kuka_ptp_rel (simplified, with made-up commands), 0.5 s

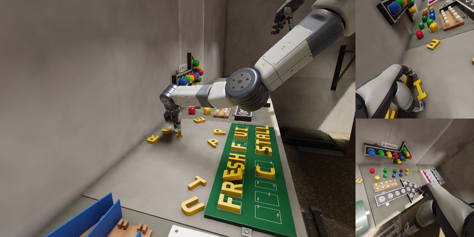R joints 99 10 -76 100 -116 102 -96, 516 59 461, 0 0 -100, 100 0 0, 96, tips 15 -12 123, 21 106 124, 4 106 125, -13 107 122, -28 104 102. L joints 13 43 8 55 70 -56 -43, 515 572 35, -1 -12 -99, -99 10 0, 67, tips 15 -6 125, 23 -88 125, 7 -88 126, -10 -40 66, -22 -39 60. Torso joints 882. Base. Camera -345 784 413, 91 -22 -34, -25 -97 -3

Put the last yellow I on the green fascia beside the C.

R: PTP_REL {A1 0.01, A2 -0.07, A3 -0.02, A4 -0.07, A5 -0.01, A6 0.00, A7 0.00}
L: PTP_REL {A1 1.56, A2 -1.23, A3 -0.45, A4 -3.80, A5 0.31, A6 1.27, A7 -3.07}
L: GRIP(37.2)
L: SET_thumb({thumb_x -0.1, thumb_y -6.6, thumb_z 0.0})
L: SET_index({index_x 0.8, index_y 6.6, index_z 0.1})
L: SET_middle({middle_x 0.0, middle_y 5.9, middle_z -0.8})
